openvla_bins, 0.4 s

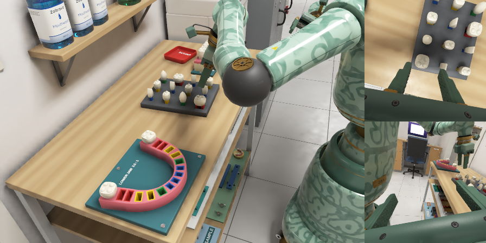R 442 -295 1073, -48 63 -61, -84 -53 11, 110. L 68 -131 925, -27 69 67, 32 -60 74, 50. Camera 589, -7 -79 -61

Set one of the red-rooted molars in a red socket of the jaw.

129 128 128 128 128 128 255 120 163 155 128 128 128 117
